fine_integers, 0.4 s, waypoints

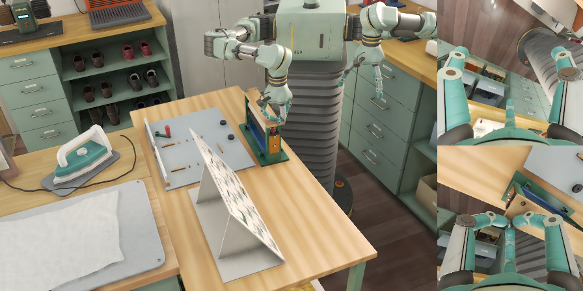R 543 -75 1075, 0 1 -100, -89 -46 0, 12, tips 0 -14 133, 12 7 132, -13 7 133. L 400 212 1154, 0 0 -100, 0 -100 0, 142, tips 0 82 147, 71 -41 147, -71 -41 147. Base. Camera 1751 65 1875, -77 -23 -59, -23 97 -9
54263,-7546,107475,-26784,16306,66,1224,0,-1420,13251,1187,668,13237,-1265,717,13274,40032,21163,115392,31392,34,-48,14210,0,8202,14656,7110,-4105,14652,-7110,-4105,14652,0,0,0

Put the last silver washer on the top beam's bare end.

54247,-7540,107483,-26783,16307,72,2097,0,-1933,13267,1682,889,13253,-1663,941,13292,40031,21150,115395,31400,35,-33,14210,0,8202,14656,7110,-4105,14652,-7110,-4105,14652,5,-20,5
